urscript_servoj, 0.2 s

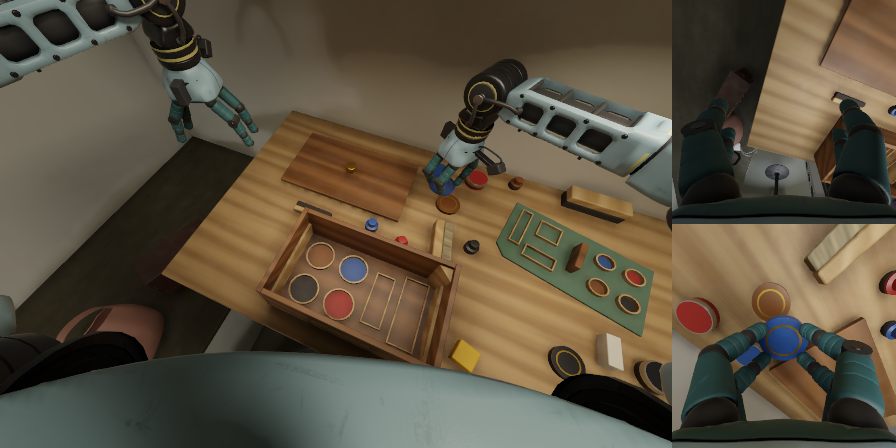R joints 84 43 -92 87 -94 84 99, 527 -210 878, 0 0 -100, -58 81 0, 31, tips 20 -24 130, 19 23 130, -19 23 130, -19 -23 130. L joints 108 52 -103 92 -79 91 -52, 512 270 996, 0 0 -100, 0 -100 0, 112, tips 19 66 131, 19 -66 131, -19 -66 131, -19 66 131. Torso joints 665. Base. Camera 120 5 1348, 50 4 -87, 8 -100 0
servoj([1.4740, 0.7512, -1.5978, 1.5240, -1.6390, 1.4721, 1.7292]) # right
rq_move(185) # right
set_thumb([0.020, -0.024, 0.130]) # right
set_index([0.019, 0.023, 0.130]) # right
set_middle([-0.019, 0.023, 0.130]) # right
set_ring([-0.019, -0.023, 0.130]) # right
servoj([1.8838, 0.9118, -1.7945, 1.5972, -1.3822, 1.5869, -0.9045]) # left
rq_move(0) # left
set_thumb([0.019, 0.066, 0.131]) # left
set_index([0.019, -0.066, 0.131]) # left
set_middle([-0.019, -0.066, 0.131]) # left
set_ring([-0.019, 0.066, 0.131]) # left
set_torso([0.665])
set_base([0.000, 0.000, 0.0000])

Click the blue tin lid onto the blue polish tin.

servoj([1.4854, 0.6366, -1.5880, 1.3030, -1.6199, 1.4852, 1.2635]) # right
rq_move(218) # right
set_thumb([0.019, -0.014, 0.128]) # right
set_index([0.019, 0.007, 0.125]) # right
set_middle([-0.019, 0.007, 0.125]) # right
set_ring([-0.019, -0.007, 0.125]) # right
servoj([1.8836, 0.9117, -1.7945, 1.5964, -1.3819, 1.5868, -0.9050]) # left
set_base([0.000, 0.000, 0.0006])
